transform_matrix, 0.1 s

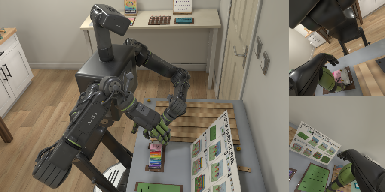R 302 -309 419, 0 0 -100, 100 0 0, 96, tips 15 -12 123, 21 106 124, 4 106 125, -13 107 122, -28 104 102. L 230 -26 93, -2 2 -100, 92 39 -1, 65, tips 15 -7 125, 24 -87 126, 6 -86 125, -10 -41 65, -22 -40 58. Base. Camera 506 -874 1069, -27 73 -63, 95 30 -7
right matrix: 0.000 1.000 -0.002 0.302 1.000 0.000 0.001 -0.309 0.001 -0.002 -1.000 0.419; gripper: 0.096; thumb: 0.015 -0.012 0.123; index: 0.021 0.106 0.124; middle: 0.004 0.106 0.125; ring: -0.013 0.107 0.122; little: -0.028 0.104 0.102
left matrix: -0.391 0.920 -0.016 0.230 0.920 0.391 0.018 -0.026 0.023 -0.008 -1.000 0.093; gripper: 0.065; thumb: 0.015 -0.007 0.125; index: 0.024 -0.087 0.126; middle: 0.006 -0.086 0.125; ring: -0.010 -0.041 0.065; little: -0.022 -0.040 0.058
base: 0.000 0.000 0.000

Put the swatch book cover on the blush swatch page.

right matrix: 0.000 1.000 -0.002 0.302 1.000 0.000 -0.002 -0.308 -0.002 -0.002 -1.000 0.420
left matrix: -0.595 0.804 -0.020 0.226 0.804 0.595 0.006 0.004 0.016 -0.013 -1.000 0.093; ring: -0.010 -0.040 0.066; little: -0.022 -0.039 0.059
